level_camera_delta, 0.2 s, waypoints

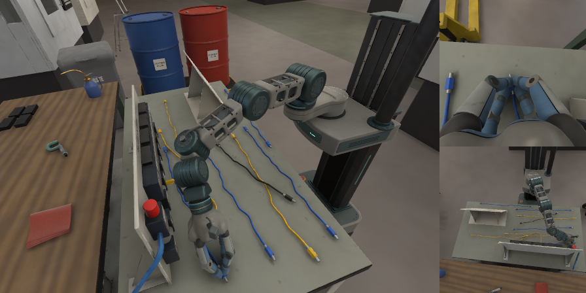R -36 603 223, 23 78 -58, -86 44 24, 8, tips 0 -9 159, 12 0 160, 0 17 162, -19 0 161. Base. Camera 632, -4 65 76, 100 6 0

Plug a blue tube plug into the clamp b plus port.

R500497499500500500493t500503498i494500498m500488495r512500497 B500500500
